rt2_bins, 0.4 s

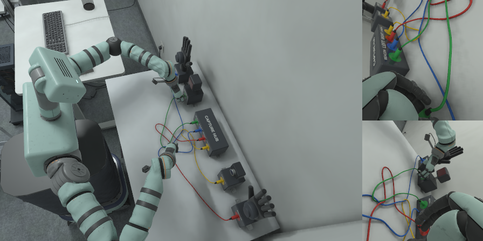R 496 -221 942, 30 -1 -95, 46 88 14, 23, tips 13 22 104, 18 57 105, 3 57 105. L 639 127 843, 24 24 -94, -27 95 17, 21, tips 14 -22 104, 18 -55 105, 3 -56 106. Base. Camera 335 -550 1872, 23 45 -86, 94 -33 8

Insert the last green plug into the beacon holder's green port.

0 128 128 128 128 128 128 184 128 128 128 128 128 128 128 128 128 128 128 128 128 126 129 200 127 127 128 128 130 128 128 131 128 128 128 128
